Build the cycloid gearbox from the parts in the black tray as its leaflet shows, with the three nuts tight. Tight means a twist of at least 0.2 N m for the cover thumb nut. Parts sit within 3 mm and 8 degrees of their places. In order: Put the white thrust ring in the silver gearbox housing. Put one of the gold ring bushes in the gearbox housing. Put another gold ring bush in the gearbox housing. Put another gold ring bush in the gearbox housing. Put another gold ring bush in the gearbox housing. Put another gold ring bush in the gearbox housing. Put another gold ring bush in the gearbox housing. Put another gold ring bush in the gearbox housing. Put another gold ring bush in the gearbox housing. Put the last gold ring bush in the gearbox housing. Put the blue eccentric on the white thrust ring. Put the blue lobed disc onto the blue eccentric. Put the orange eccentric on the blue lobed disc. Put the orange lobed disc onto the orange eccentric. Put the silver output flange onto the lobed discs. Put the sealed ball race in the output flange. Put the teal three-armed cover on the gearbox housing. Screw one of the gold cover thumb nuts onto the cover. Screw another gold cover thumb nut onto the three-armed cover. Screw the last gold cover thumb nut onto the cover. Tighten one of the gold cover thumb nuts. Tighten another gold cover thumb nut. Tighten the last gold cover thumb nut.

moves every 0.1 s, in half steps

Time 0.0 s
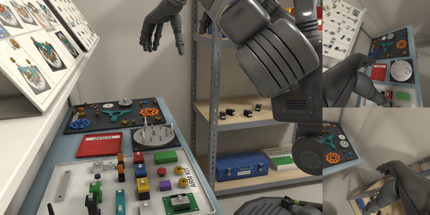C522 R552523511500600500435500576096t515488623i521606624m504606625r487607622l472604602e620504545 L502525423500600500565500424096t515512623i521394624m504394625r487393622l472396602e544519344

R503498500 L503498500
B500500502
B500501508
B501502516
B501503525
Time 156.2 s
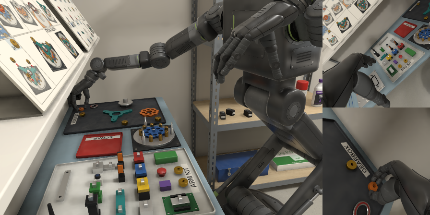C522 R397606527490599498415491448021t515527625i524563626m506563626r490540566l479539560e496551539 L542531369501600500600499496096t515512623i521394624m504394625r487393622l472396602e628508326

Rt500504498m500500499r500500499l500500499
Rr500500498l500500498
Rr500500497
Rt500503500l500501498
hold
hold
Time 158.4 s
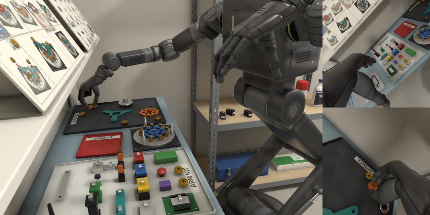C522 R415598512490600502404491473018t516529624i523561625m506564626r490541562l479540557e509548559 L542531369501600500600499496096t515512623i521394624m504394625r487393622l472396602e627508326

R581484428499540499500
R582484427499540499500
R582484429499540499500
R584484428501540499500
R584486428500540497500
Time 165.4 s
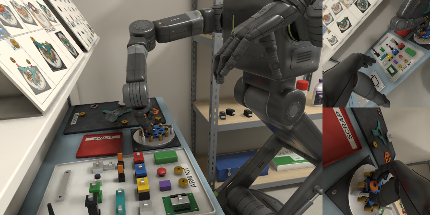C522 R484601449537591518461497592034t515522624i524572625m506572625r490540566l478539559e482522485 L542531369501600500600499496096t515512623i521394624m504394625r487393622l472396602e627508326

R506500503496498521500
R506500503497498517500
hold
hold
Rt500503500i500498500m500497500
Rt500508500i500492500m500492500
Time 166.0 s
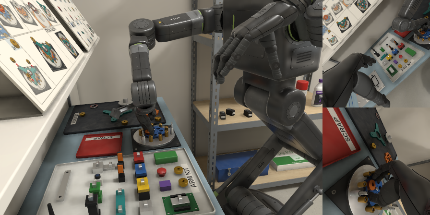C522 R484601449528595517461495592034t515523624i523572625m506571625r490540566l478539559e481521486 L542531369501600500600499496096t515512623i521394624m504394625r487393622l472396602e627508326

Rt500512500i500488500m500488500
R499500501t500501500i500499500m500499500
Rt501503499i500499499m500501499r500501498l501500499
Rr500500497l501500498
Rt501506499i500496500m500497500r500500497l500500497
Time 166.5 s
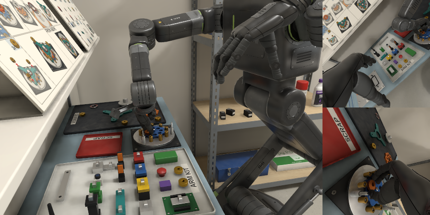C522 R484601449528595517461495592023t515528624i524567625m506565625r490540565l479539559e481521486 L542531369501600500600499496096t515512623i521394624m504394625r487393622l472396602e627508326

Rm500497500r500500497
R500498503t500502500i500498500m500499500r500500499l500500499
Rt500499500i500500499m500502500r500500502l500500502
R500498503496500507500t500499500i500501499m500504500r500500502
R503496503489500517500t500498500i500502500m500504500
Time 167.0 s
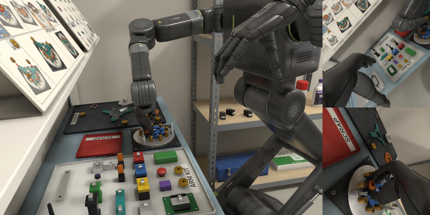C522 R484601449526595516461495592023t514528624i524568625m506565625r490540564l478539558e481521486 L542531369501600500600499496096t515512623i521394624m504394625r487393622l472396602e627508326

R503496503483500526500t500498500i500503500m500504500
R504496504483502529500t500496500i500504500m500504500
R507500501483500526500i500502500m500503500r500500501e498530531
R504500501486500520500t501497500m500502500l501500501e508594555
R499500504489502517500m500502500r500500502e515606556
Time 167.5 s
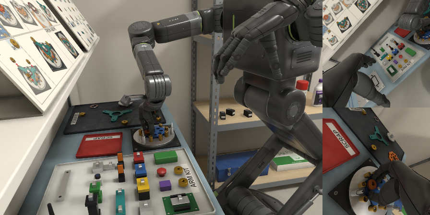C522 R484601448507600504461499592032t514524624i524571625m506570625r490540565l478540558e481527494 L542531369501600500600499496096t515512623i521394624m504394625r487393622l472396602e627508326

R496502507493502513500
R499506504t500499500e507526510
R501506501
hold
R500498503
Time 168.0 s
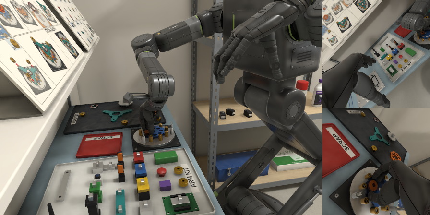C522 R483602449500600500462500592033t515523624i524571625m506571625r490540566l479540559e482535498 L542531369501600500600499496096t515512623i521394624m504394625r487393622l472396602e628507326

hold
hold
hold
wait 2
R497500500m500501500
Rt500505499i500498500m500499500r500500499l500500499
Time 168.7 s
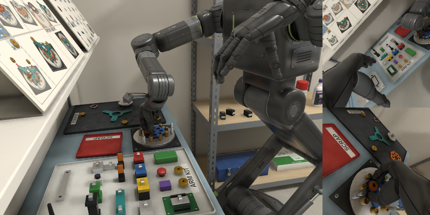C522 R483602449500600500462500592034t515522624i524571625m506572625r490540566l479540559e482535498 L542531369501600500600499496096t515512623i521394624m504394625r487393622l472396602e628508326

R497502500r500500497l500500498
Rl500500497
R501502501i500498500m500499500r500500497
R501502501m500499500l500500498
Rt500501500m500499500r499501498
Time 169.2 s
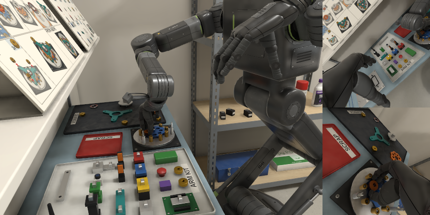C522 R483602449500600500462500592027t515527623i524569625m506570625r491540562l479540556e482535498 L542531369501600500600499496096t515512623i521394624m504394625r487393622l472396602e628508326

Rt500501500m500499500
hold
Rm500499500
Rt500501500i500499500
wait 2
Rt500502500i499498500m500499500
R501500501
hold
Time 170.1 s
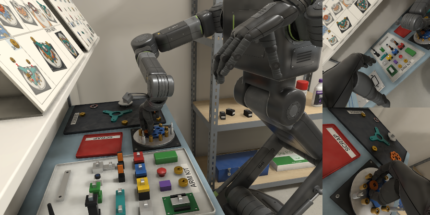C522 R483602449500600500462500592025t515528624i523568626m506568625r490541561l479540555e482535498 L542531369501600500600499496096t515512623i521394624m504394625r487393622l472396602e628508326

Rt500502500i500498499m500499500
hold
hold
Rm500499500
hold
R500498503
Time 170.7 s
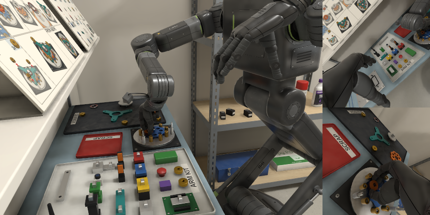C522 R483602448500600500462500592024t515529624i524567625m506567625r490541561l479540555e482535498 L542531369501600500600499496096t515512623i521394624m504394625r487393622l472396602e628508326

hold
hold
R499498501t500503500i500498500
hold
R499496501
